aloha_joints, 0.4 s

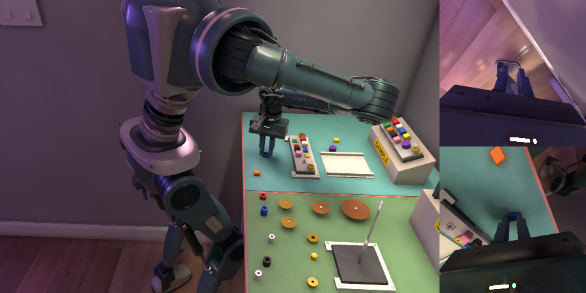R joints 71 40 -113 132 -126 76 -116, 252 -127 820, 1 0 -100, -59 81 0, 16. L joints 7 1 147 28 164 23 138, -7 320 404, -3 -1 -100, 100 1 -3, 21. Torso joints 429. Base. Camera -357 -784 1454, 45 69 -57, 84 -54 1
[0.115, 0.026, 2.561, 0.488, 2.861, 0.406, 2.411, 0.19, 1.236, 0.694, -1.971, 2.302, -2.197, 1.319, -2.028, 0.15, 0.429, 0.000, 0.000, 0.000]

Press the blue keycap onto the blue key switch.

[0.114, 0.026, 2.561, 0.486, 2.861, 0.405, 2.412, 0.19, 1.248, 0.700, -1.962, 2.320, -2.183, 1.328, -2.025, 0.10, 0.429, 0.000, 0.000, 0.000]
